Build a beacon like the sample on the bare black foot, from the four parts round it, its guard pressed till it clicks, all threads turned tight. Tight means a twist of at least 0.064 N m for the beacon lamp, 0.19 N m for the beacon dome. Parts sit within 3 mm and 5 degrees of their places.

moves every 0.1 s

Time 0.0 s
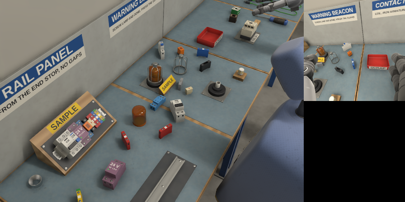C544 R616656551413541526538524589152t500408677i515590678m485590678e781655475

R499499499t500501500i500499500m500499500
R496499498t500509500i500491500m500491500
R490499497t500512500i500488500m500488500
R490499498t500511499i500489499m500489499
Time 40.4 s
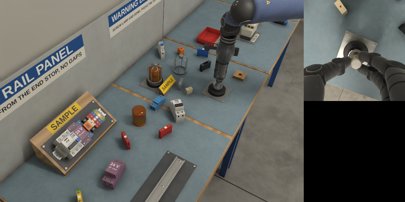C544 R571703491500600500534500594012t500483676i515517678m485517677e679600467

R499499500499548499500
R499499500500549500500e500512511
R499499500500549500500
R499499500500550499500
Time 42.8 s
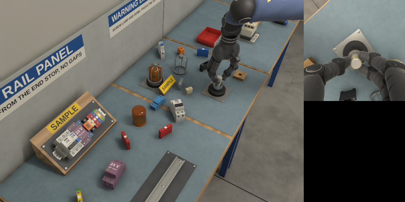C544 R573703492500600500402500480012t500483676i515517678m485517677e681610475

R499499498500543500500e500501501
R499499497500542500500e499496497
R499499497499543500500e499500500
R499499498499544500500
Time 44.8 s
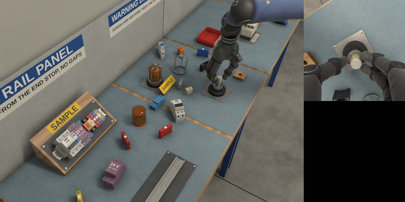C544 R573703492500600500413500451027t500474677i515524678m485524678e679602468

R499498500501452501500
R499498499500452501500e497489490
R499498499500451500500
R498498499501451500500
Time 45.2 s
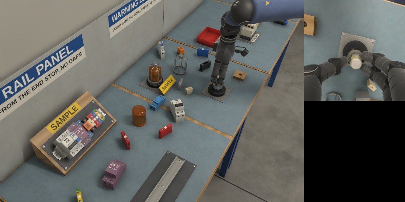C544 R572703493500600500468500405027t500474677i515524678m485524678e678596463

R498499499501450501500e495489489
R498499499501450501500
R499498498501450501500
R499498498501450501500e493489486
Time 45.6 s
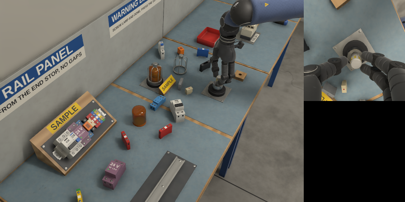C544 R571704493500600500542500409027t500474677i515524678m485524678e676591457

R498498498501450500500
R498498497501449500500
R499498497500450501500e493489485
R500499497500449501500
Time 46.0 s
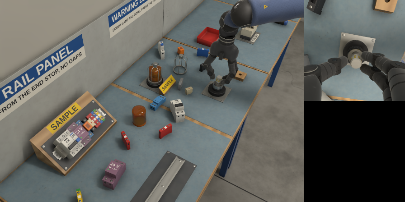C544 R571703493500600500589500455027t500474677i515524678m485524678e672585449

R500498497501448501500
R500498497501448501500
R500498497500451500500
R500499497500452500500
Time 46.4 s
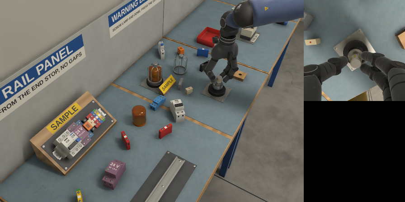C544 R571703492500600500595500531027t500474677i515524678m485524678e669580442

R500499497501452501500e498497496
R501498498501452501500e502501503
R501499499500453501500e501503504
R501499498500454500500t500505500i500495500m500494500e501503505
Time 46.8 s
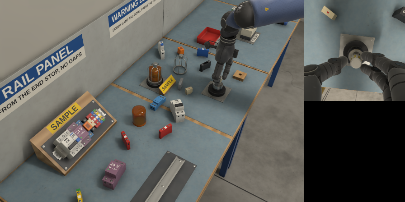C544 R572703491500600500542500591027t500474677i515524678m485524678e669578440

R501499498501462500500t500508500i500492500m500492500e504506510
R500498498501472500500t500504499i500498500m500497499e505508513
R500499499500485500500t500503500i500499500m500496500
Rt500505500i500501500m500500499
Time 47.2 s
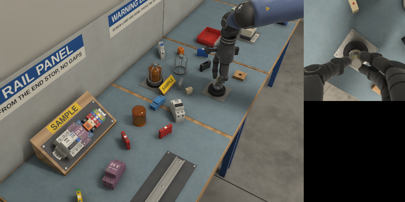C544 R572703491500600500500500600017t500480676i515520678m485519678e671580443

Rt500504500
Rt500501499i500498499m500498499
R500499499500505500500t500503498i500495499m500494499e503507510
R499499499500524500500t500507496i500492497m500491497e511521530
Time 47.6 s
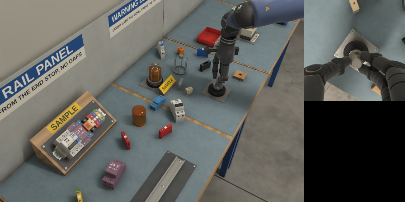C544 R572703491500600500503500600015t500482676i515520678m485519678e671581444

R498499499500543500500t500506497i500494498m500492498
R498499500499550500500t500506497
R498498499499550499500t500509497i500495499m500493498
R498499499500550499500t500510496i500494498m500492497
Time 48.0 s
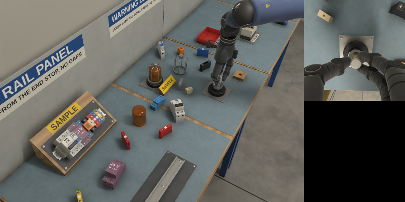C544 R571704492500600500566500575013t500482676i515518677m485517678e675589456

R498499500500550499500
R499499500500550499500
R499499500500549500500e502514515
R500499500499549500500
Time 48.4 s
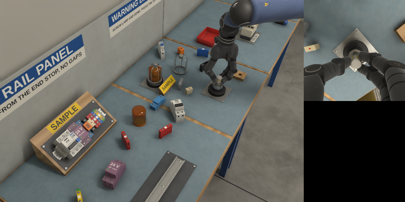C544 R571704492500600500600500509012t500483676i515518677m485517678e677596462

R500499500499549500500
R500499500500549499500e501513512
R501499500500549499500
R501499500499550499500e501513511
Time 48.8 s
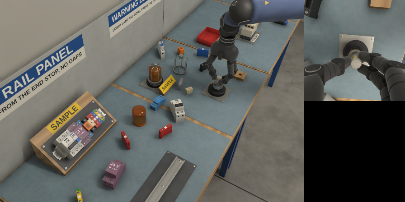C544 R571704493500600500579500439012t500482676i515517677m485517678e678601468

R501499500499549499500
R501499499500549499500
R501499499500550499500e502512511
R501499499500549500500
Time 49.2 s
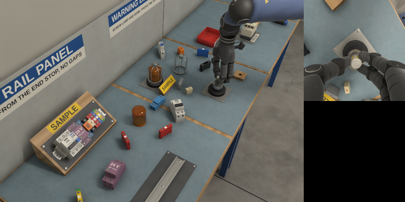C544 R572704493500600500516500401012t500483675i515517677m485517678e679606472

R501499498500548500500e502512509
R502499498499547499500
R501499498499547499500e500511508
R501499498500547499500
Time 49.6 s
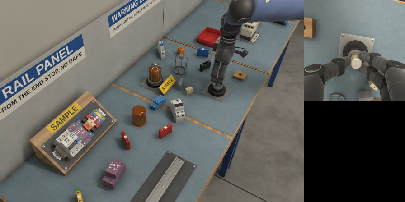C544 R572704493500600500447500415012t500483675i515517677m485517678e680611475

R501499497500545500500e500499500
R501499497499544500500e501495496
R500499497499544500500
R500499497500544499500e500508506
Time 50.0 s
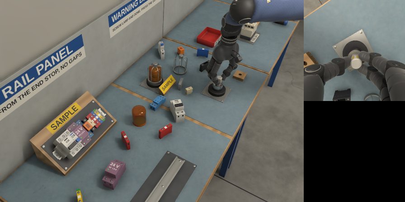C544 R573704492500600500405500468012t500483675i515518677m485517678e681611476

R500499497500543499500e499502502
R499499497500543500500e499502502
R499499497499543500500e500501501
R499499497499543500500e499496497
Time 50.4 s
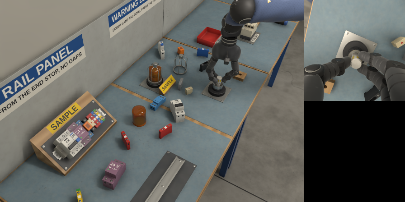C544 R573704492500600501403500524012t500483675i515518677m485517677e681611476

R499499497500543499500e498499499
R499499498500539499500t500505498i500497499m500495498e499500500
R499499498500532500500t500501500i500499500m500499500e499497497
R499499498500520500500t500499500i500501500m500501500
